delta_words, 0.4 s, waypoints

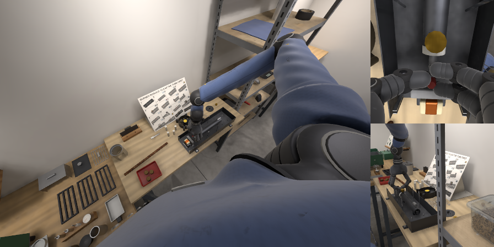R 61 822 455, -2 100 -2, 60 -1 -80, 0, tips 0 -14 158, 15 6 158, -15 12 160. Base. Head -24 55. Camera 1727, 0 82 57, 100 0 0

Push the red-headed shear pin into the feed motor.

R right 2 down 3 tipright 1 close 1t500504498i500501499m500492496 B500500500
